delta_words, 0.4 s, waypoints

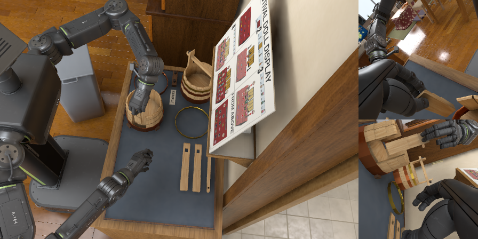R -53 1050 357, 61 76 25, 19 -44 88, 41, tips 13 12 105, 20 66 106, 5 66 106, -8 34 56, -18 33 50. L -104 980 548, 0 100 0, 46 0 89, 3, tips 13 -32 104, 20 -47 105, 6 -47 106, -9 -36 47, -18 -35 43. Base. Camera 1183, 6 89 46, 100 -6 0

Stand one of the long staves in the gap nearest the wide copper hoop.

R right 56 down 9 near 3 tipaway 4 cw 26 tipleft 15 close 1t500500500i500500500m500501500r500500500l500500500 L left 6 down 32 away 7 tipaway 0 close 3t501487495i499505498m500506497r500500500l501501501 B500500500
